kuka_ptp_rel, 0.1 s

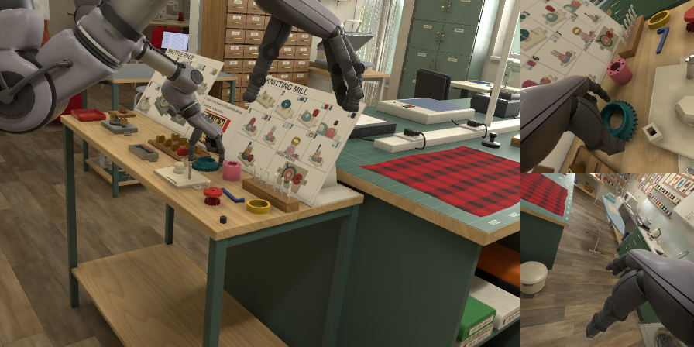R joints 5 3 135 3 -102 3, 429 -279 389, 1 0 -100, 100 -1 1, 96, tips 15 -12 123, 26 105 124, 5 106 125, -16 106 122, -40 102 103. L joints -2 36 55 81 -36 -64, 350 547 26, 0 1 -100, -97 25 0, 51, tips 15 -1 124, 25 -91 126, 5 -44 75, -11 -40 66, -27 -38 60. Torso joints 742. Base. Camera 302 -865 496, 14 93 -33, 99 -12 9

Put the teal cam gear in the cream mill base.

L: GRIP(43.2)
L: SET_thumb({thumb_x 0.0, thumb_y -1.1, thumb_z 0.0})
L: SET_index({index_x -0.1, index_y 1.0, index_z 0.0})
